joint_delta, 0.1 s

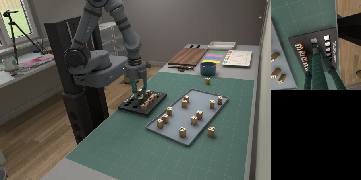R joints 81 -108 24 136 -7 23 85, 319 -36 39, 0 -1 -100, -89 -46 0, 37. Torso joints 737. Base. Camera 791 -808 546, -48 76 -44, 87 48 -11

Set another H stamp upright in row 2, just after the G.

R489509464498490543487500
